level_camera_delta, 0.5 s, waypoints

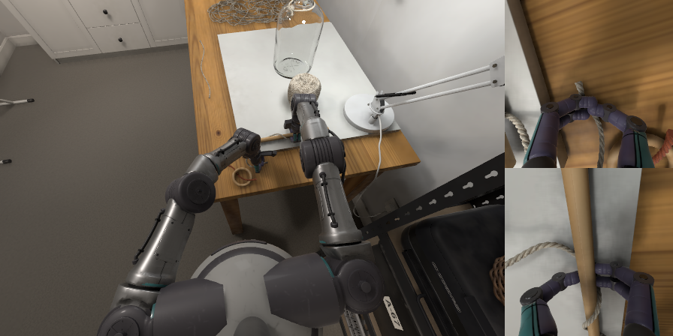R 144 641 475, -1 100 7, 20 8 -98, 12, tips 0 -13 84, 8 10 85, -8 10 85. L 30 662 369, 27 96 9, -14 14 -98, 0, tips 0 4 84, 8 2 84, -8 -3 84. Camera 1412, 0 88 47, 100 0 0

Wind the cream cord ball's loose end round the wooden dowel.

R500500500500500500488t500504498i500496499m500496498 L484477486498544510500t500498499i500502500m500503499
